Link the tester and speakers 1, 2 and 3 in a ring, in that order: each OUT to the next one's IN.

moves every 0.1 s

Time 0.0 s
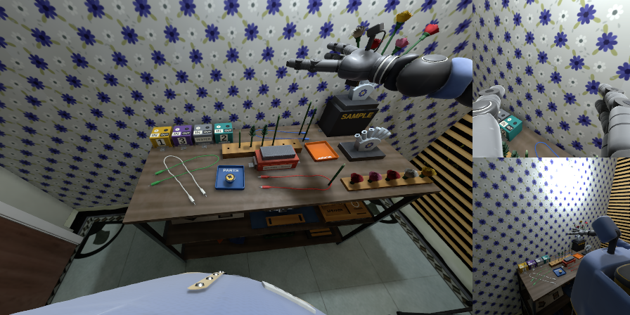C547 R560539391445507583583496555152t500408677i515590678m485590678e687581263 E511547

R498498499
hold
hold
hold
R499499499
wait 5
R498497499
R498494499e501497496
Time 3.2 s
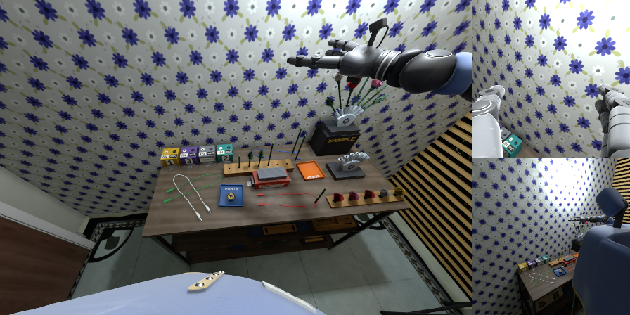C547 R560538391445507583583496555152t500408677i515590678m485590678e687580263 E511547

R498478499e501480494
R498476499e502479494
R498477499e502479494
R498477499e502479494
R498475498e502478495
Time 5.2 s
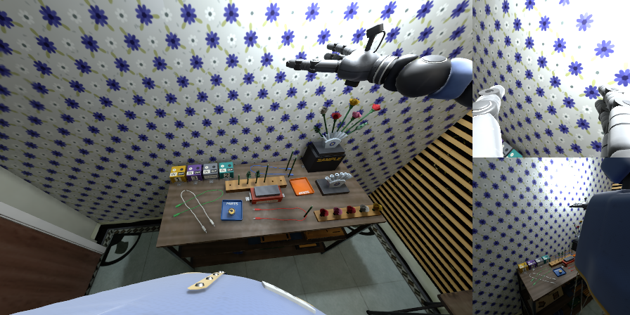C547 R560540391445507583583496555152t500408677i515590678m485590678e687581262 E511547

R498498499
hold
hold
hold
R498502499496501504500
R499507500490502509500
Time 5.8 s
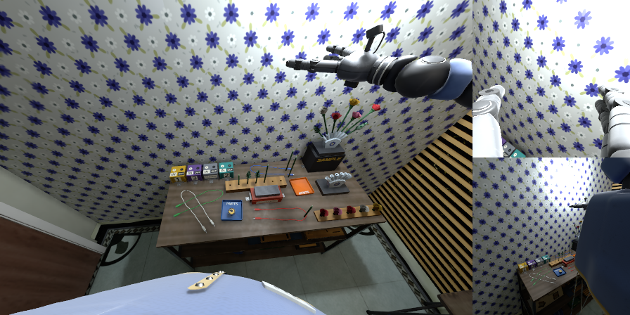C547 R560540391445507583584499555152t500408677i515590678m485590678e687581263 E511547

R500512501486504513500
R501515501482505517500
R500518501480507520500
R500519502478508522500
R499520502478509524500
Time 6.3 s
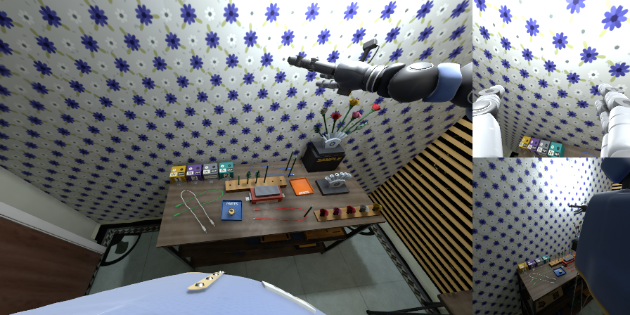C547 R562551392450519585579550535152t500408677i515590678m485590678e686581265 E511547

R499520502479511524500
R499520502480512524500
R499519502481512524500
R498519502482513525500
R498518502482513525500
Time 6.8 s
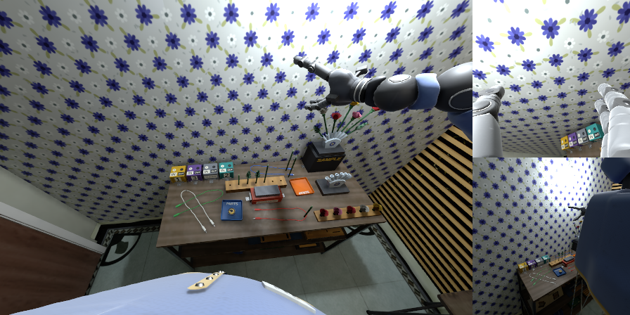C547 R562562394457527586552585499152t500408677i515590678m485590678e684584269 E511547

R497519502483514525500
R497519503484515526500e496504506
R496519503485515526500
R496518502486515526500
R495518502487516526500
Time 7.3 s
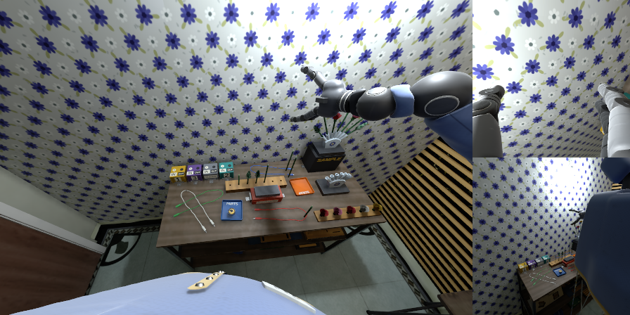C547 R562574396466533588500594465152t500408677i515590678m485590678e681587275 E511547

R496518503488517526500
R495518504489517527500
R495518503490517527500
R494517503491517527500
R494517503492517527500
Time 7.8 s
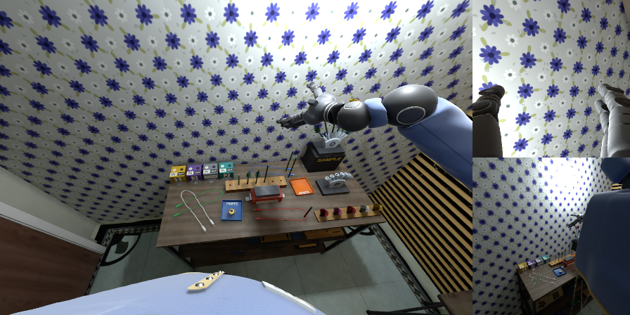C547 R560584399476535590443570457152t500408677i515590678m485590678e676594282 E511547

R494518504493518527500
R493518504493518528500
R493517504494518528500e491515509
R493517504495518528500e490516508
R492517504496518528500e488521508
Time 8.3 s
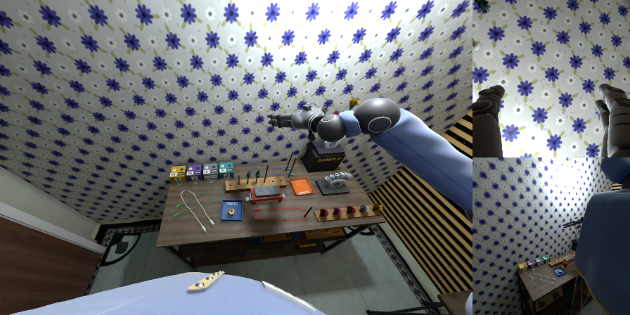C547 R558596402488536593403518481152t500408677i515590678m485590678e669602289 E511547

R492518504497518528500e486523507
R492518505497518528500e486525507
R493518505498517528500e482527505
R492517505499517528500e481529503
R492518504499518528500
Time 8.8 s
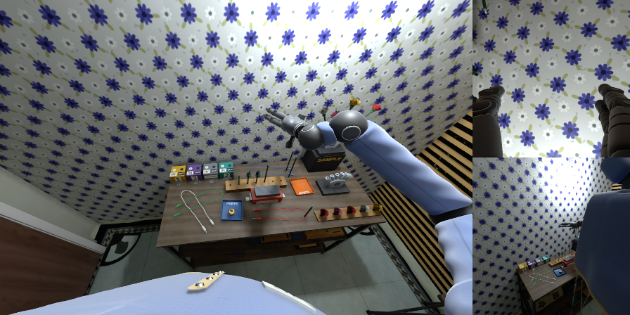C547 R556607406499536593408464513152t500408677i515590678m485590678e659616294 E511547

R492518504499518529500
R492519505499518529500
R492518505499518528500
R492518505499517528500
R492519505499518528500
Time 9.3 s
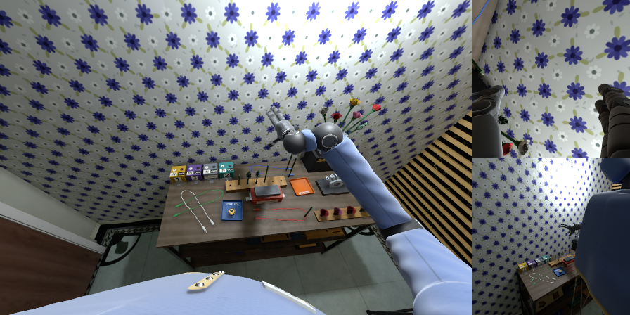C547 R553619409509541591449423539152t500408677i515590678m485590678e638645292 E511547

R494519505499518528500
R493520505498518528500
R495519506498518527500
R493522506497518527500
R496521507496518527500
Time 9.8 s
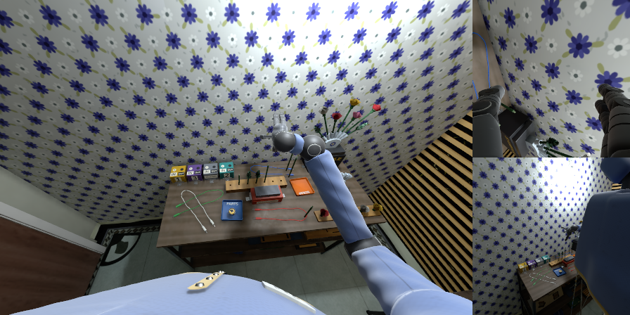C547 R552633413514552584511415551152t500408677i515590678m485590678e614667285 E511547

R497526507495518527500e443533487
R497526507494519526500e448524491
R499528508493520525500e449519493
R499531508492521524500e448515496
R500534509491522523500
